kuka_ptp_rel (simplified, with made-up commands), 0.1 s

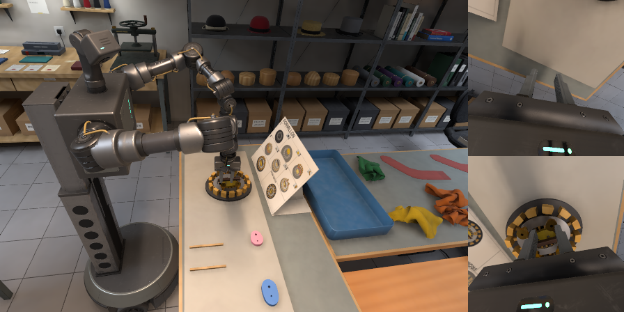R joints 105 14 -118 98 -63 11 90, 523 -126 101, 0 0 -100, -99 12 0, 35. L joints 108 18 -123 90 -62 17 -98, 569 180 126, 0 0 -100, -99 -17 0, 35. Torso joints 735. Base. Camera 328 -964 904, 20 77 -61, 98 -20 7

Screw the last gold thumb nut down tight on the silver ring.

R: PTP_REL {A1 0.73, A2 -0.23, A3 -1.25, A4 1.07, A5 1.36, A6 -0.03, A7 -3.07}
L: PTP_REL {A1 -0.09, A2 0.03, A3 -0.03, A4 0.00, A5 0.07, A6 -0.08, A7 -0.02}
SET_torso({t1 0.8})
